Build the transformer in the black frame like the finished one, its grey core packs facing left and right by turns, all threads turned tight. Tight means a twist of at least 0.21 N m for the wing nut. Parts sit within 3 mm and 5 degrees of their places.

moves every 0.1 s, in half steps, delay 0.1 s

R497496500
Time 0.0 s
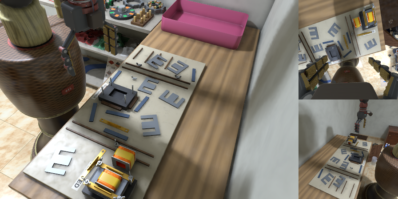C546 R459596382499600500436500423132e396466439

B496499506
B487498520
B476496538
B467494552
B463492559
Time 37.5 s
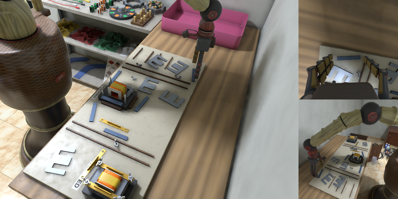C546 R559656457500600500480500402106e465537460

hold
R497496499
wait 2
R499502498500498500500
R501512497
R499520496
R499522496
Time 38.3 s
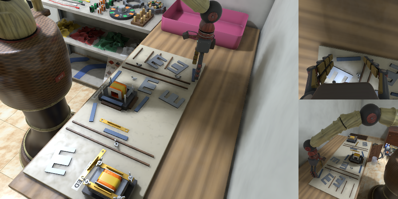C546 R559659457500600500481499402105e465539460

R499518498
R497512499
R497502499
hold
R496494498502500499478
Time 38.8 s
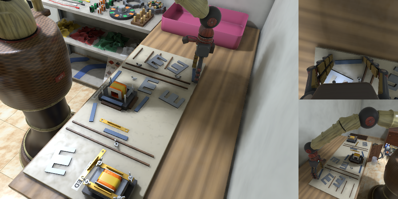C546 R559663457500600500481499402106e466542460

hold
R497496499
hold
hold
hold
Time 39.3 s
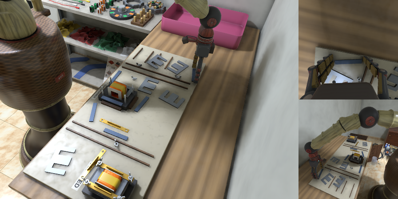C546 R559663457500600500481500402100e466542460

hold
hold
hold
hold
R497482499
R494466499500498500500
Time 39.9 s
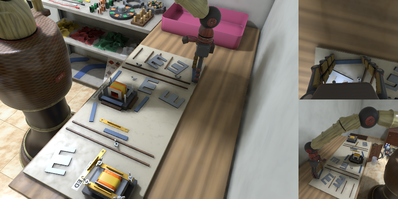C546 R559663457500600500481500402095e466542460

R485450496500494500500
R467448491500488500500
R447460483500478500500
R427478477500468500500
R408490471499460503500
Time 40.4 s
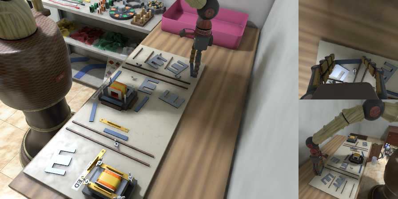C546 R553653455501600500491500400095e461530459

R399488469499454503500
R394488468499452503500
R391488467498452501500
R391488467498452501500
R393488466499452503500
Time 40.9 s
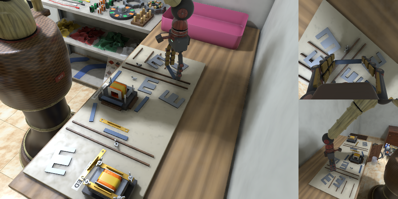C546 R527651447501600500532500405095e448511455

R393490466499452503500
R394490465499452503500
R394488468501452502500
R395488467501454502500
R401490468498456501500
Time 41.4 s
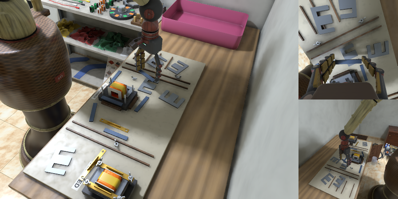C546 R498649438501600500571500429095e433498450

R410492471498460501500
R431498479499468503500
R451508485499478503500
R473526489
R487536492500496500500
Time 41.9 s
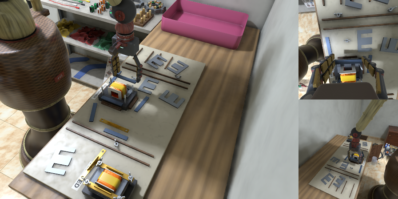C546 R478649431500600500590500456095e422492447

R495528489
R492516488
hold
R495498496
hold
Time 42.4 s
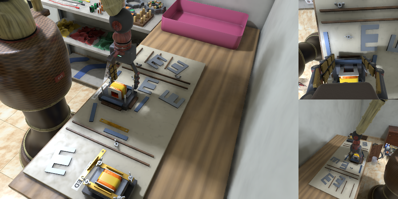C546 R476656429500600501591500458095e425495444

hold
hold
hold
hold
R500498500
hold
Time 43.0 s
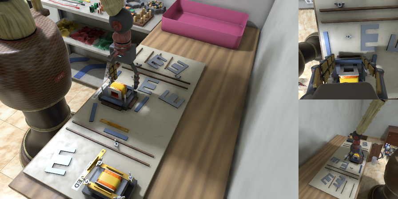C546 R476656429500600500591500458095e425495444

hold
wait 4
R497498499499500498511
hold
hold
hold
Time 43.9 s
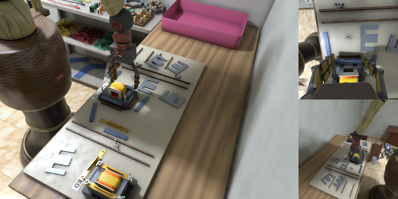C546 R476656429500600500591500458095e426495444

hold
hold
hold
hold
R501502509
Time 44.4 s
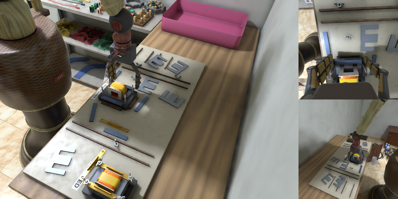C546 R476656429500600500591500458106e426495444

R504506517
R495508521
R480504521
R458500524
R444496524
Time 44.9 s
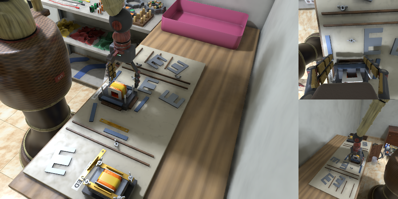C546 R474658434500600500591500458106e426496446

R445496518
R457496507501500502500
R471498493
R481498479
R487498477
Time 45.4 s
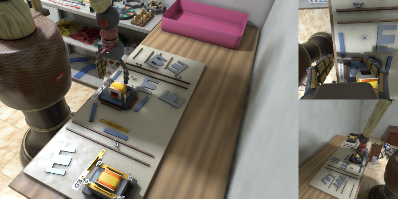C546 R463657436500600500591500458106e421493448

R489498483500500500500
hold
hold
hold
R499490503
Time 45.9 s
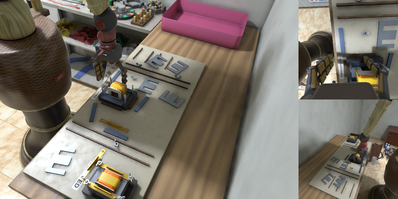C546 R461658433500600500591500458106e420493446

R502478506
R502456506
R503438501
R514432493
R529438485500502500500
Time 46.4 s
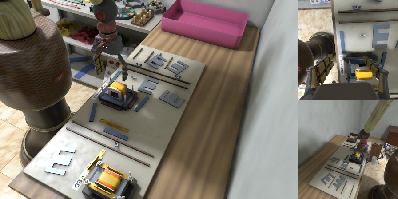C546 R463648434500600500591500458106e415488448

R552460477501506502500
R571482469501508502500
R586496463500508500500
R596498459499508498500
R597496458499510498500
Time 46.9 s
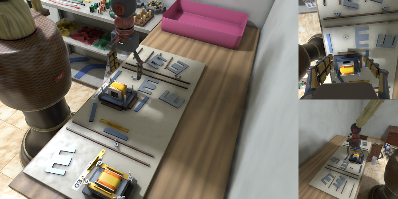C546 R481641427499600500588501453106e419488446

R595494458499510498500
R596494459501510497500
R596496459501510497500
R591498460499508498500
R584502463499508498500
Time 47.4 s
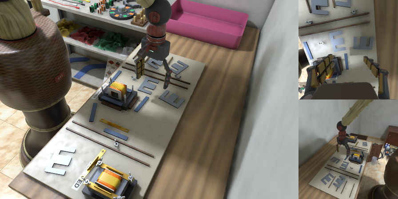C546 R508641416499600501583501445106e433499440

R567518471499508498500
R550538478
R527554487499502496500
R508556494
R497544499
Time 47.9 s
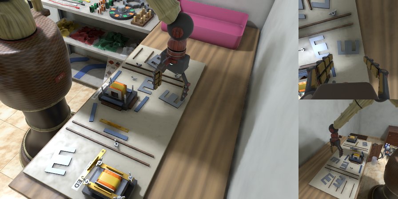C546 R523651410499600501581501441106e445513436

R496526501499500498500
R496510501
Re518506495
hold
hold
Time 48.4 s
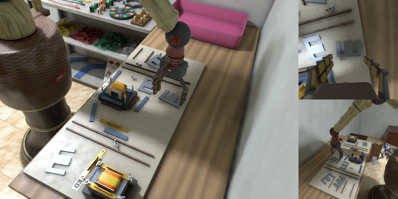C546 R522656410500600500581500441106e448516435

hold
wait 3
R497504499
R499514498
R499522498
R498524497
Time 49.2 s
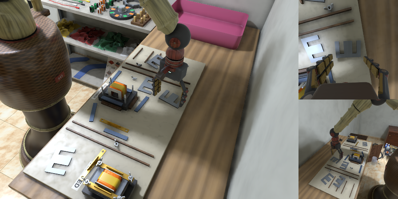C546 R523659410500600500581500441106e448517435

R496518498
R497510499
R498502501
hold
hold
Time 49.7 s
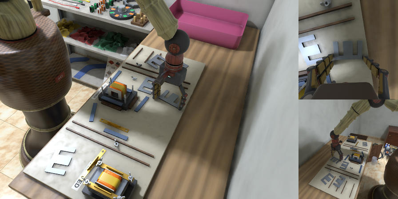C546 R523663410500600500581500441106e450520434

R499496498500500500478
hold
R497496499
hold
hold
hold
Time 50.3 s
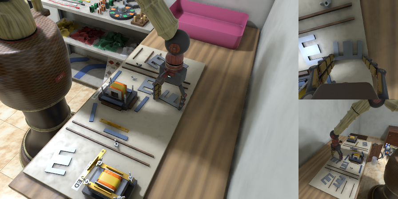C546 R523663410500600500581500441097e450521434

hold
hold
hold
hold
R497482499
R497462499
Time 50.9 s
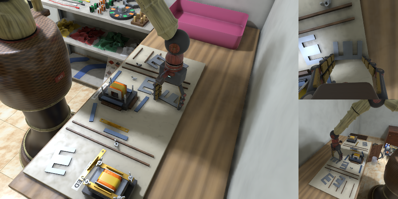C546 R522663410500600500581500441095e450520434

R499430498
R493410497
R481410493
R466426489501498502500
R443454480501494502500
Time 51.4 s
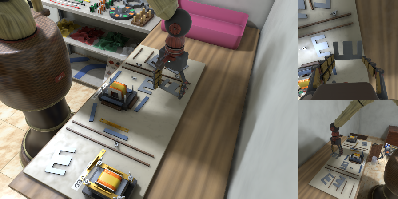C546 R520644409500600500581500441095e444509436

R424476474500492500500
R404492468500492500500
R394494465500492500500
R389496464501492502500
R392496465501492502500
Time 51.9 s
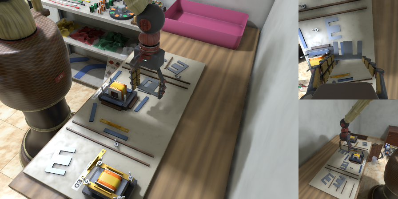C546 R497640401501600500585499447095e430498433

R392498465501490502500
R392496465499490503500
R394496465498492501500
R401498468498492501500
R414514473501492502500
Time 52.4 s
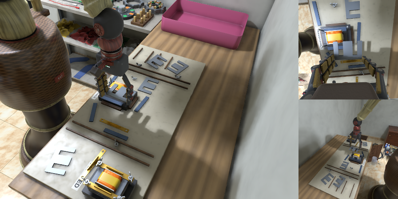C546 R469640392501600500589499454095e415489429

R434532477501494502500
R459550486
R484558494
R496546501498500501500
R497528502
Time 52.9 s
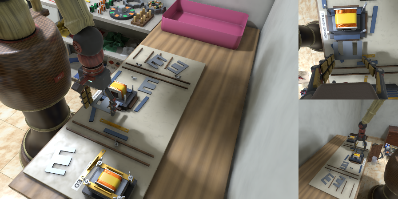C546 R457652388500600501591501458095e413493422

R498508501
R497500502
R498496501
hold
hold
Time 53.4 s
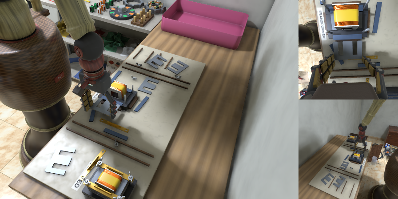C546 R457655388500600500591500458095e415495421

hold
R499496503
hold
hold
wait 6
R502496511
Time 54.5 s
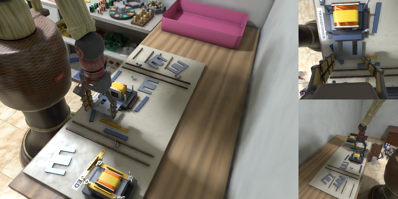C546 R457655388500600500591500458095e415495421

R505496518
R508496523
R510496525
R510496525
R508496523
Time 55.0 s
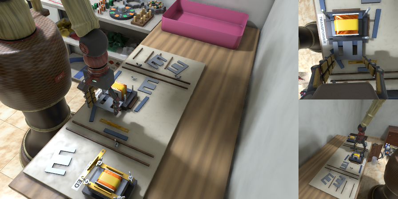C546 R459655393500600500591500458095e416495423

R507496522
R507496522
R510496525
R512498528
R510500525
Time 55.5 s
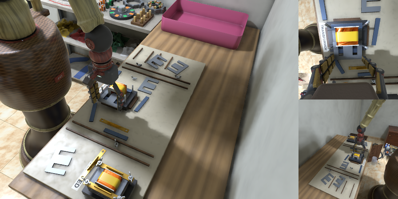C546 R462655400500600500591500458095e418495427

R506498520
R502496511
R499496503502500499500
hold
hold
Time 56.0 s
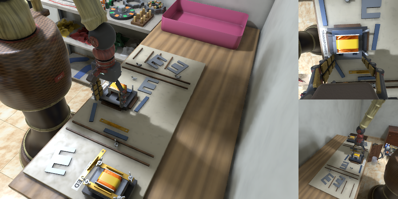C546 R463656403500600500591500458095e419495429

hold
hold
R497498499500500500510
hold
hold
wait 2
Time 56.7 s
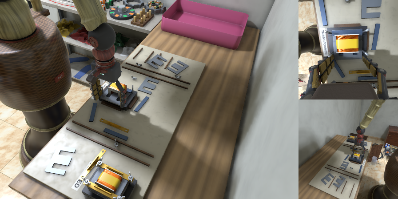C546 R463656403500600500591500458104e419495429

R498496501
hold
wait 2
R498486497
R497472495
R497450495
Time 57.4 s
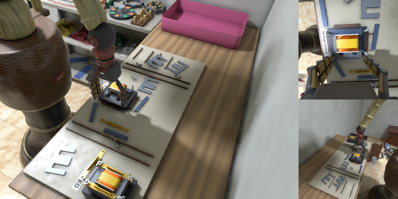C546 R464654403500600501591500458105e419495429

R496434501
R497428509500508500500
R496438522500520500500
R496462544500540500500
R496484565500560500500
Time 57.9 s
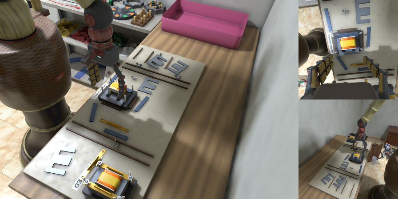C546 R463639406500600500586500448105e410485435

R496496583501574502500
R495498593503582501500
R493498597503586501500
R493498597502586499500
R493498594502586499500
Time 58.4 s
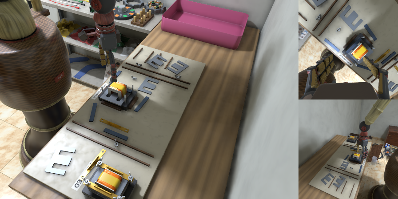C546 R462638429500600499529500404105e408481447

R493498589503582501500
R492504578503572501500
R494516562503558498500
R497536538503536498500
R497554517503516501500
